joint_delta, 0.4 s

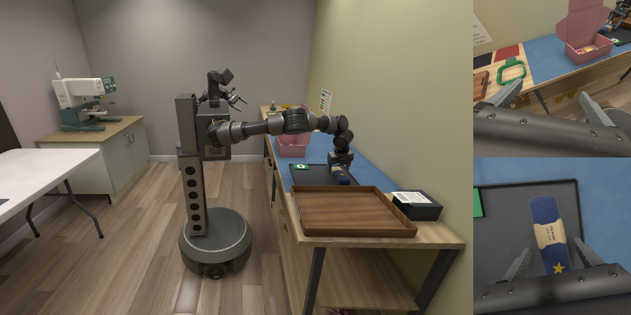R joints 111 30 -127 65 -53 33 -135, 692 -314 53, 19 27 -94, 98 -4 18, 82. L joints 106 131 -54 142 -60 34 -95, 261 472 233, 80 -34 -50, -52 -79 -31, 110. Torso joints 588. Base. Camera 100 -1305 615, 5 90 -42, 100 -6 -2

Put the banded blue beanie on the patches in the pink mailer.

R474495504494520482504500 L500500499500500500500500 B500500500
